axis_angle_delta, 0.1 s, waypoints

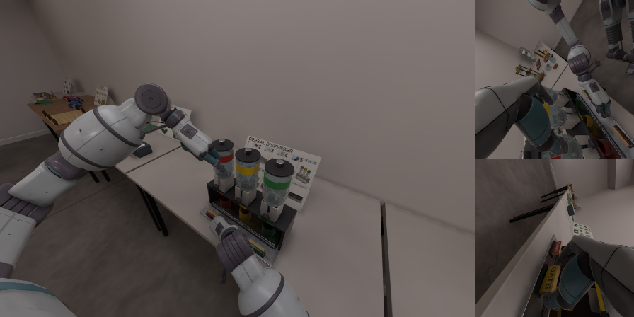R 553 220 55, 63 -12 -76, 26 96 6, 44, tips 21 12 153, 22 97 155, 9 55 79. L 576 303 363, 42 -12 -90, 26 97 -1, 60, tips 21 -3 153, 21 -112 155, 9 -54 92. Base. Camera 194 35 688, 76 33 -56, 39 -92 0

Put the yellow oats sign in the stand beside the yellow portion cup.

right position: -0.2 -0.1 -0.2; rotation: 0.62 0.31 0.72 0.7; gripper: 2.8; thumb: 0.1 1.5 -0.1; index: 0.2 -1.5 -0.2; middle: 0.0 -0.1 0.1
left position: 0.0 -0.1 0.0; rotation: 0.03 -0.07 1.00 0.5; gripper: 6.0; thumb: 0.0 0.0 0.0; index: 0.0 0.0 0.0; middle: 0.0 0.0 0.0
base: 0.0 0.1 0.0
